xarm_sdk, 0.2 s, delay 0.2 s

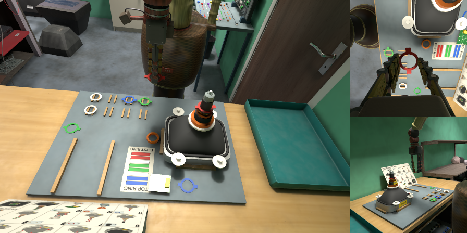R 540 -2 1031, -1 -1 -100, 98 19 -1, 42. Base. Camera 1040 96 1400, -66 -1 -75, -13 99 10
arm.set_servo_cartesian([540.1, -2.3, 1031.1, -179.4, 0.4, 101.1])
arm.set_gripper_position(272)
base.move(0.0, 0.0, 0.0)

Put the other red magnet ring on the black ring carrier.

arm.set_servo_cartesian([577.1, 80.4, 1086.1, -179.4, 0.0, 102.6])
arm.set_gripper_position(222)
